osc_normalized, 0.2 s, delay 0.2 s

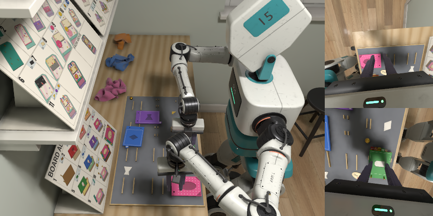R 325 72 860, 0 0 -100, -100 1 0, 47. L 376 305 922, 0 0 -100, 100 9 0, 33. Base. Camera 417 828 1863, 1 -70 -71, -100 -2 1

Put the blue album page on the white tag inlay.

[0.196, -0.111, 0.044, 0.000, -0.001, -0.664, -0.54, 0.000, 0.000, 0.000, 0.000, 0.000, 0.000, 0.49, 0.000, 0.000, 0.000]
